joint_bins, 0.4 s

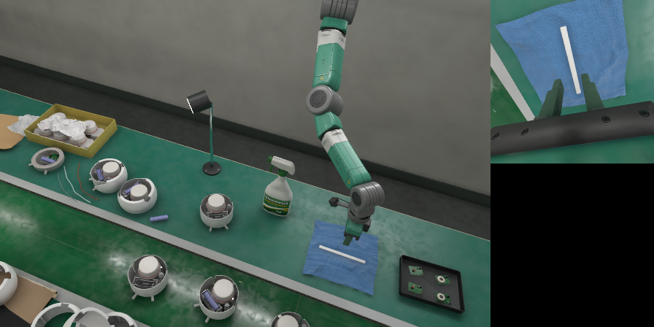R joints -4 49 -59 45 41 -79 132, 539 258 107, -1 0 -100, -100 0 1, 30. Torso joints 321. Base. Camera 1326 122 1140, -67 -21 -71, -35 93 6

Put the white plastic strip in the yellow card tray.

128 128 129 127 128 128 128 69 99 128 128 128
